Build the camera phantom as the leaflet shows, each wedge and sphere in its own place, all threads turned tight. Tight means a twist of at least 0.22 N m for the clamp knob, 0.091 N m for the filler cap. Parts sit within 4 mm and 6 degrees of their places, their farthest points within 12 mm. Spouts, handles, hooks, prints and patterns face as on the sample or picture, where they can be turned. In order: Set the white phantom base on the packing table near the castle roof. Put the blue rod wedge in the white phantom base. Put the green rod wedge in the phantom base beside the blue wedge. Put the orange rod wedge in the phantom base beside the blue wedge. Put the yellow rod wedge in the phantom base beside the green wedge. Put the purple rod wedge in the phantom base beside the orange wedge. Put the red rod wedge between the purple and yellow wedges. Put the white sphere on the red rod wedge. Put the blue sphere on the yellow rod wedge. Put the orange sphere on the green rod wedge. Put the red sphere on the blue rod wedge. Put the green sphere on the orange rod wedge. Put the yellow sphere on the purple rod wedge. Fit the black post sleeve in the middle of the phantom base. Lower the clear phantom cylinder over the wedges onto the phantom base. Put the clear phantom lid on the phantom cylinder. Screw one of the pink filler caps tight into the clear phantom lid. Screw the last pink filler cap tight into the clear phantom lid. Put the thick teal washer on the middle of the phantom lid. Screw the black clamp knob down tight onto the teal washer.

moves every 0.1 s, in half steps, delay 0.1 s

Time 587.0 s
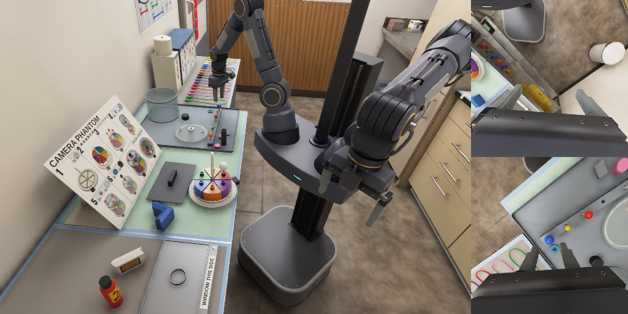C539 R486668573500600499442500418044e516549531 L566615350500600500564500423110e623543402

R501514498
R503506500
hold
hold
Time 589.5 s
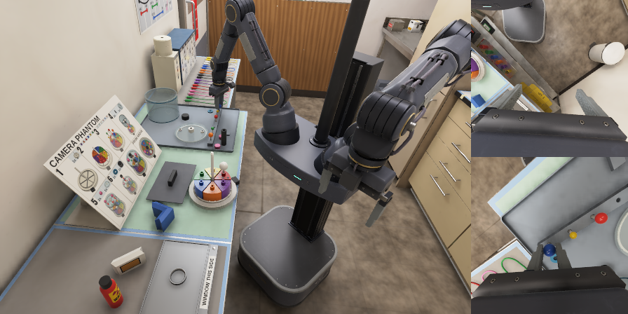C539 R486679572500600500442500418024e508554535 L566615350500600500564500423110e623543402

hold
hold
R500488500
R502474501
R503452500500494500500
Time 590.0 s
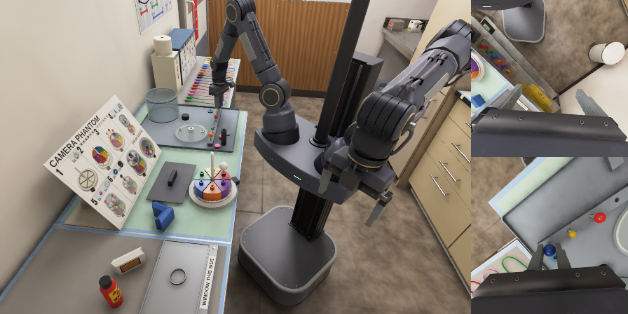C539 R486677572500600500442500418024e509554535 L566615350500600500564500423110e623543402

R502438497500488500500
R501440488500484500500
R502454474498482499500
R503472447498476499500
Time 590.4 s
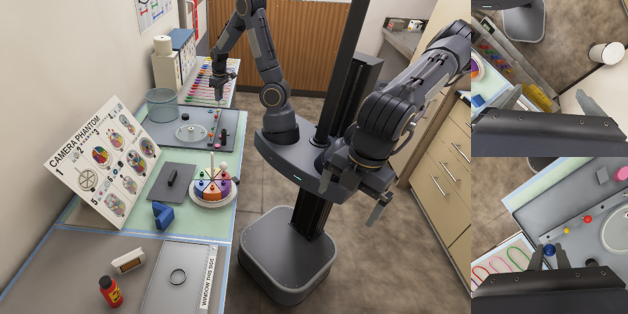C539 R486665570500600500450500413024e517548531 L566615350500600500564500423110e623543402

R502482421500472500500
R503486397500468500500
R502486378500464500500
R502486373500460500500
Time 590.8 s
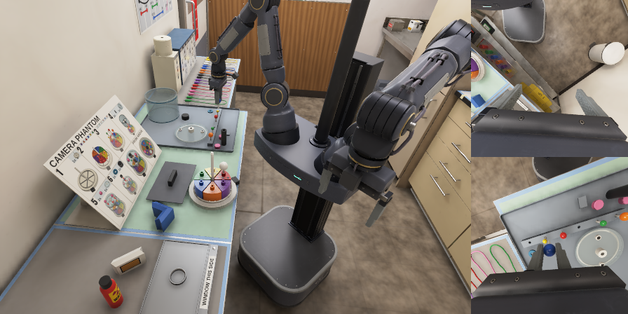C539 R486661551500600501471500404024e529543527 L566615350500600500564500423110e623543402

R504486367498458499500
R504486370497460500500
R504484370497460500500
R503484371498460499500
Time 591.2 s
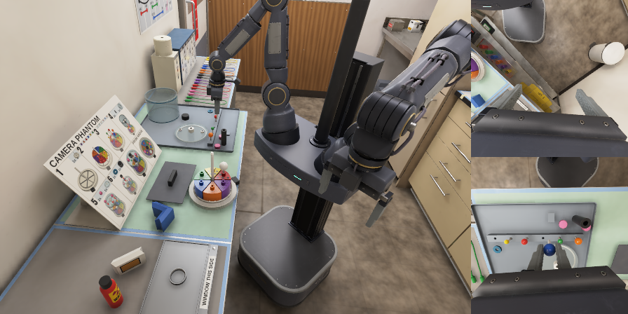C539 R486658522499600501502501400024e539542527 L566615350500600500564500423110e623543402

R503486368498458499500
R503486368498458499500
R501486367498460499500
R501486367498460499500
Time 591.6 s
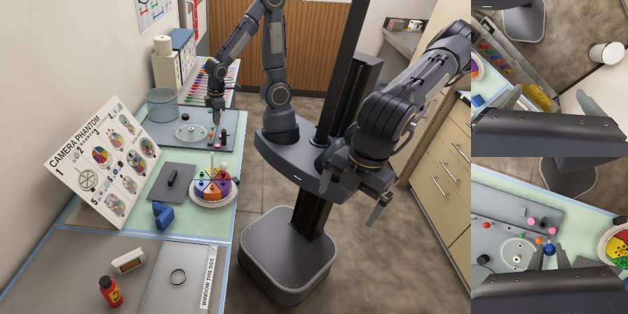C539 R486655494500600501532501405024e534543528 L566615350500600500564500423110e623543402

R503486364498458499500
R504486367497458500500
R503486368497460500500
R504486377498462499500
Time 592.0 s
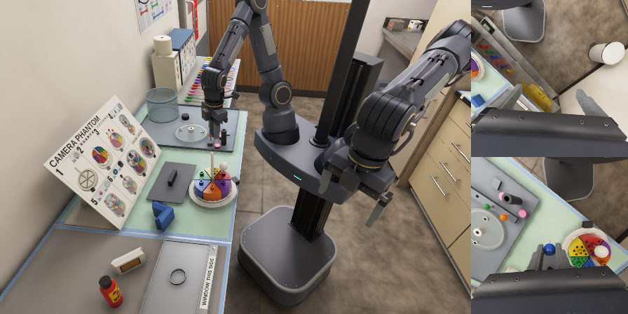C539 R486652465499600501560501420024e517546522 L566615350500600500564500423110e623543402

R503488394498466499500
R503490417498474499500e452522454
R503496444500482500500
R502514468499484502500
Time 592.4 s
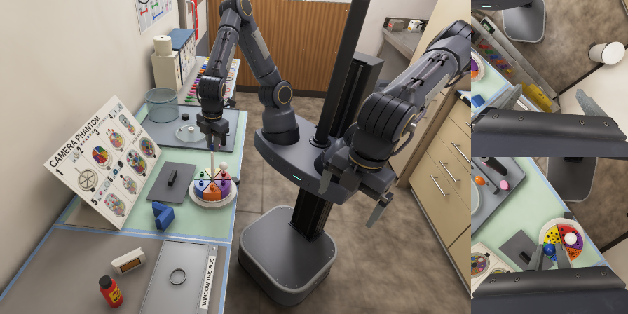C539 R486650443500600501576500436024e504550509 L566616350500600500564500423110e623543402

R503530487499486502500
R501530498
R499522502498498499500
R500514503
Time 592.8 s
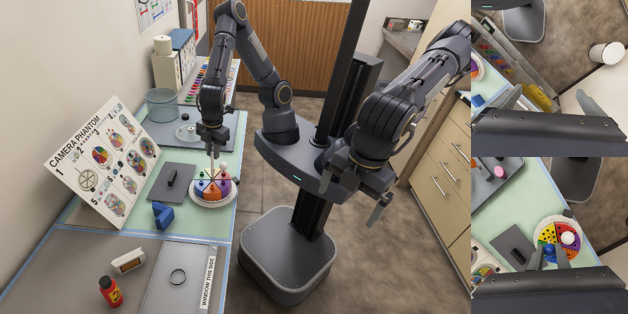C539 R486655440500600500581501442024e499553504 L566615350500600500564500423110e623543402

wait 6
R500500503
hold
hold
hold
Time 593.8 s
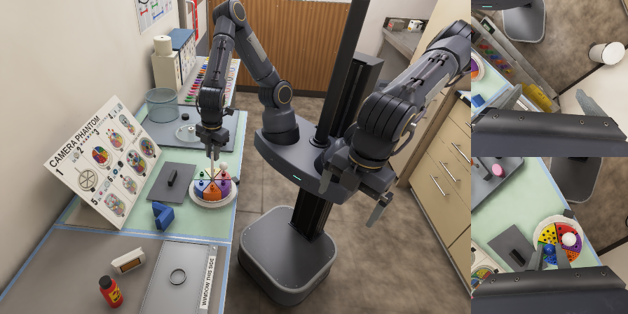C539 R486657440500600500582500442024e499554504 L566615350500600500564500423110e623543402

R502508501
R502516501
R502518501
R502516501
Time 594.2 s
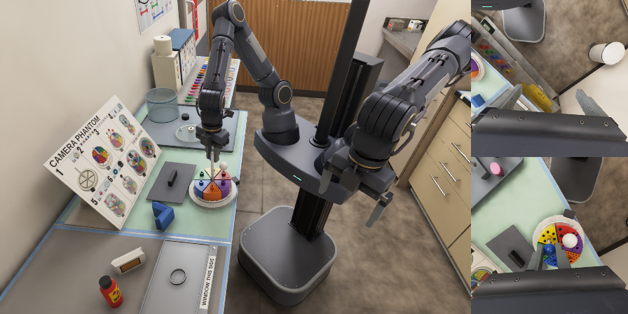C539 R486659440500600500582500442024e498554503 L566615350500600500564500423110e623543402

R500516503
R500520503
R502522501
R502520501
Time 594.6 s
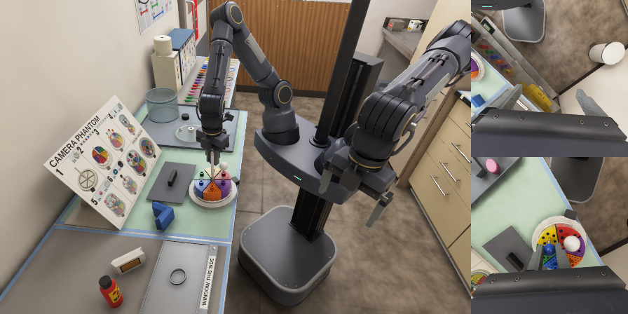C539 R486664440500600500582500442024e496556501 L566615350500600500564500423110e623543402

R502512501
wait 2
R500510503500500500510
R500510503500500500507
hold
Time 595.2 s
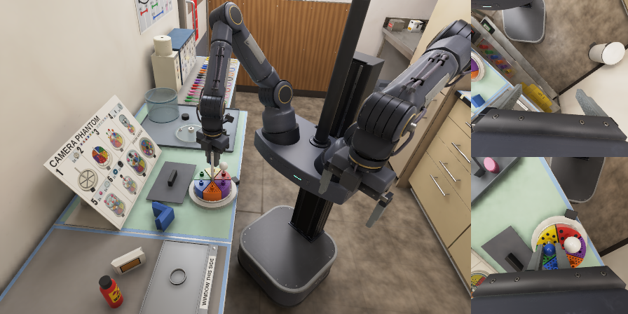C539 R486664440499600500582500442024e496556501 L566616350500600500564500423110e623543402

hold
hold
hold
hold
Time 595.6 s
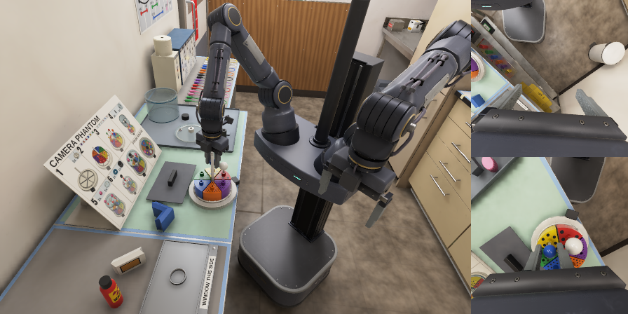C539 R486665440500600500582500442031e495556500 L566615350500600500564500423110e623543402

hold
hold
R502490501
R502478501500502500500
R502458501500508500500
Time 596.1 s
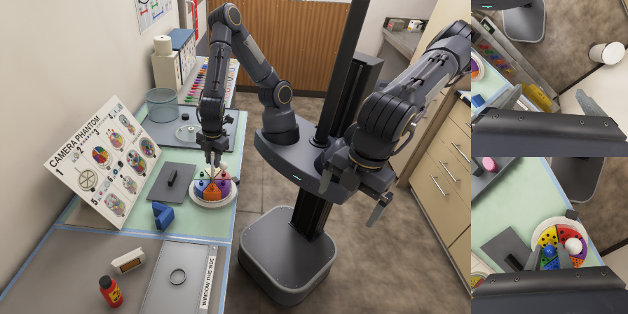C539 R486665440500600500582500442031e495556500 L566615350500600500564500423110e623543402

R500444503500514500510
R500446510500516500500
R500458523500518500500
R497480543500518500500
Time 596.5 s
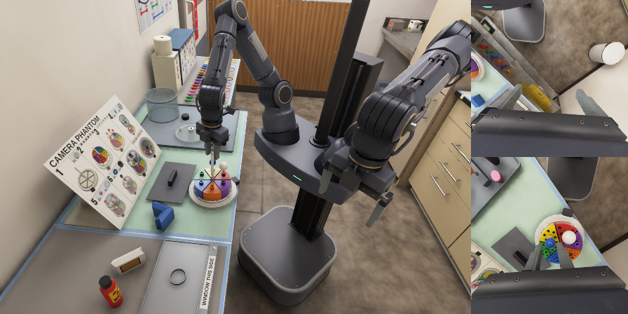C539 R486654441500600500576500435031e501552505 L566615350500600500564500423110e623543402

R494500564500520500500
R490514588500526500500
R490518605500530500500
R488522617500532500500
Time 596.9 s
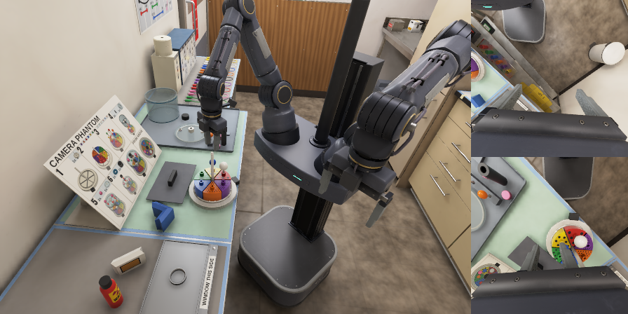C539 R485653454500600500565500424041e508549514 L566615350500600500564500423110e623543402

R488524621500534500500
R488522621500534500500
R489522620500532500500
R489520613502530501500
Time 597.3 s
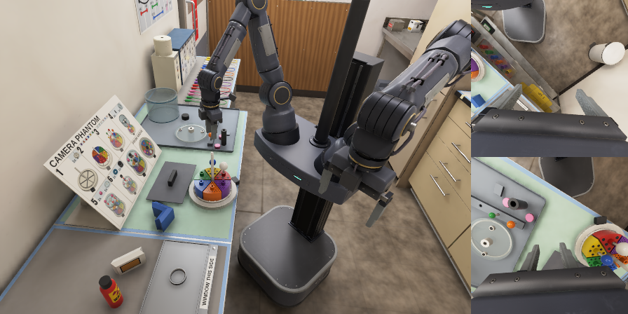C539 R482659484500600500540500408041e522545525 L566615350500600500564500423110e623543402

R491518597502526501500
R493516575500522500500
R495514552501516498500
R498524532503512500500
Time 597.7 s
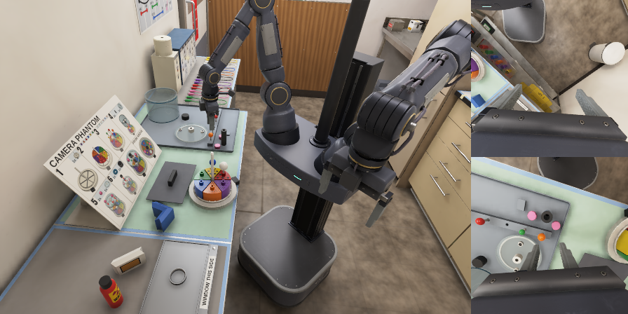C539 R480663501500600499524499403041e525544527 L566615350500600500564500423110e623543402

R500534513502510501500
R500532503
R502522501500502500500
R502512501
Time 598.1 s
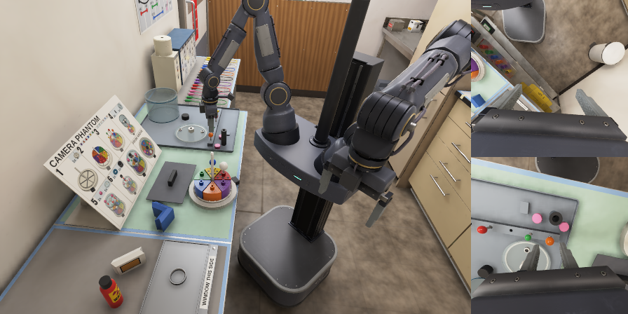C539 R480669505500600500517500401041e520546526 L566615350500600500564500423110e623543402

R502504501
hold
hold
R502506501500500500493
